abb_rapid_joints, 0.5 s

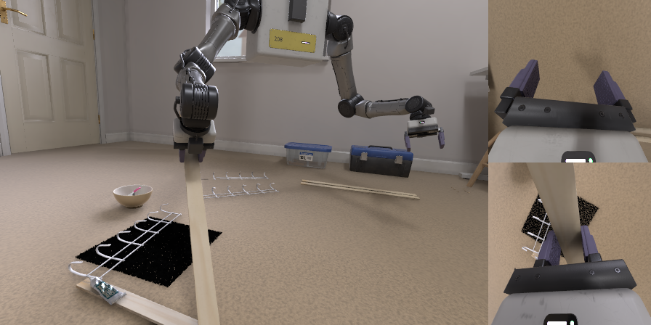R joints 35 31 -32 48 41 -115 -2, 448 -437 293, -65 -3 -76, -4 100 -1, 36. L joints -17 26 19 104 47 -67 120, 377 447 312, 49 -20 -85, -67 -70 -22, 94. Torso joints 10. Base. Camera 1124 -494 412, -94 28 -20, 28 96 5
T_ROB_R: MoveAbsJ [35.1,30.6,-31.8,48.5,41.1,-115.0,-2.2], vmax, fine, tool0;
T_ROB_R: g_MoveTo 36.4;
T_ROB_L: MoveAbsJ [-16.7,26.4,18.6,103.9,47.2,-67.5,120.1], vmax, fine, tool0;
T_ROB_L: g_MoveTo 94.0;
Set_torso [9.8];
Set_base [0.0,0.0,0.0];

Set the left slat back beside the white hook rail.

T_ROB_R: MoveAbsJ [34.5,32.3,-35.6,51.4,45.8,-115.4,0.4], vmax, fine, tool0;
T_ROB_R: g_MoveTo 0.8;
Set_base [0.1,0.1,0.0];
